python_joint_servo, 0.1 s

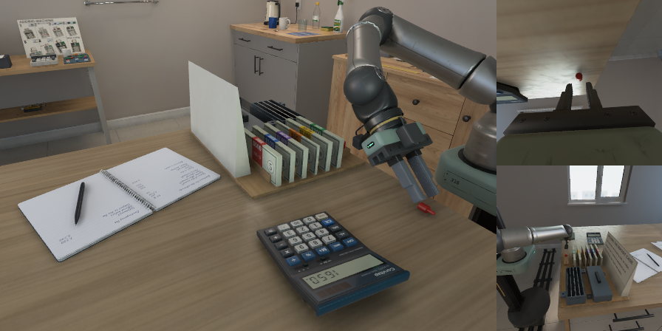R joints -108 -69 -92 123 -28 46 115, 443 90 35, -1 77 -64, -100 -2 0, 25. Torso joints 464. Base. Camera 913 376 350, -37 -79 -49, -90 44 -1
arm.servo_j([-1.891, -1.209, -1.605, 2.150, -0.484, 0.794, 1.999])
arm.gripper.move(0.025)
torso.move(0.464)
base.move(0.000, 0.000, 0.000)

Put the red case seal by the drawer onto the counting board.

arm.servo_j([-1.891, -1.217, -1.620, 2.156, -0.492, 0.785, 1.990])
